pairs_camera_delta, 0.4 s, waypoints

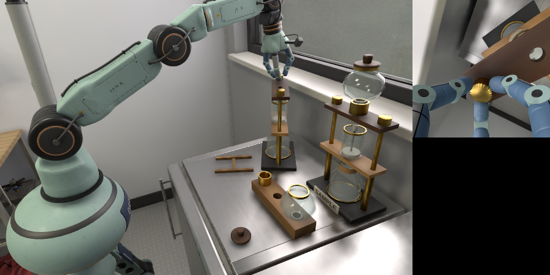R 260 -226 941, 28 80 54, -93 35 -3, 24, tips 0 -20 147, 17 10 147, -18 10 147. Base. Camera 589, -11 -87 -48

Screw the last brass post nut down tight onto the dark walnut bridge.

position x=+0 y=+1 z=+0 rotation rx=+5.0 ry=+14.0 rz=+9.3 grip=-17 thumb thumb_x=+0 thumb_y=+7 thumb_z=-4 index index_x=-9 index_y=-5 index_z=-5 middle middle_x=+11 middle_y=-6 middle_z=-5 | base forward=+0 left=+0 turn_left=+0.0
